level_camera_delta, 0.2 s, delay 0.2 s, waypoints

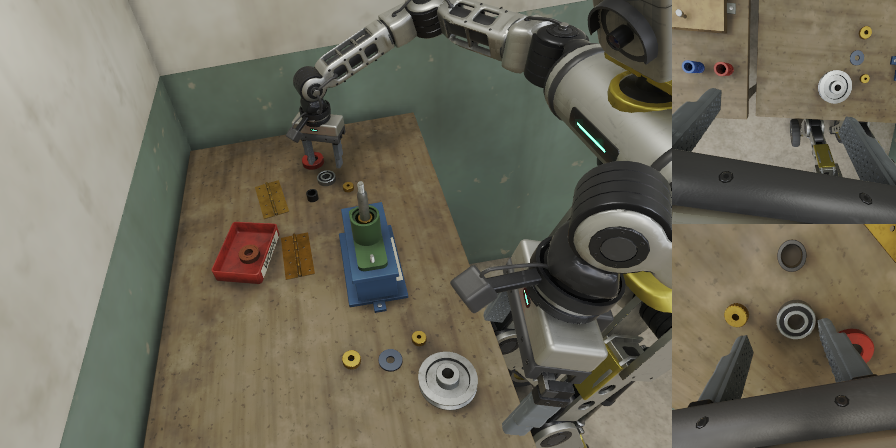R -135 792 993, 1 100 -1, -94 1 35, 62. L 102 481 258, -28 96 1, 5 0 100, 110. Base. Camera 1648, -10 71 70, 99 14 0

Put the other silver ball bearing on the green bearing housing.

R493522515501500500500 L500500500500499500500 B500500500
